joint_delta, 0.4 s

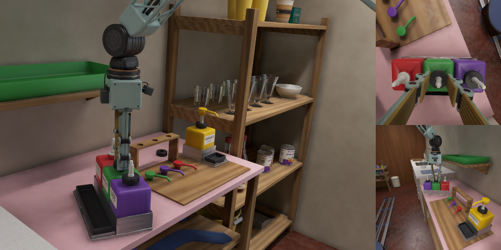R joints -10 51 85 0 44 -48, 908 154 164, 0 0 -100, -85 53 0, 44. Torso joints 206. Base. Camera 158 827 580, 58 -76 -29, -78 -62 7

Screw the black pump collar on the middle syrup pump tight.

R500500501499500885491 B500500500
